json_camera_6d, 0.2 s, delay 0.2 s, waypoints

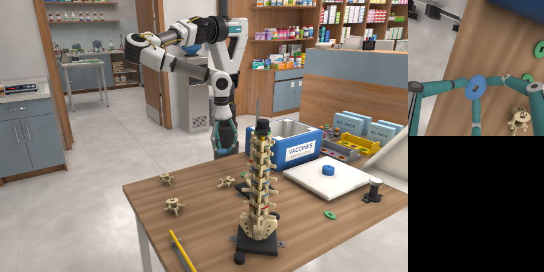R 77 61 1185, 3 93 36, 34 33 -88, 34, tips 0 -22 199, 21 13 199, -21 13 199. Base. Camera 566, -3 -93 -36
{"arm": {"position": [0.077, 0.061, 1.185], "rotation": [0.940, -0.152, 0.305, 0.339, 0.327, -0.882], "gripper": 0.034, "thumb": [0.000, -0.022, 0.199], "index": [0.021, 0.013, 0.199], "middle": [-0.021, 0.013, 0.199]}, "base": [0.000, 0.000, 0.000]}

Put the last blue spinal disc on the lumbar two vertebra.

{"arm": {"position": [0.091, 0.016, 1.134], "rotation": [0.946, -0.136, 0.296, 0.325, 0.332, -0.886], "gripper": 0.019, "thumb": [0.000, -0.015, 0.198], "index": [0.013, 0.007, 0.197], "middle": [-0.013, 0.008, 0.197]}, "base": [0.000, 0.000, 0.000]}
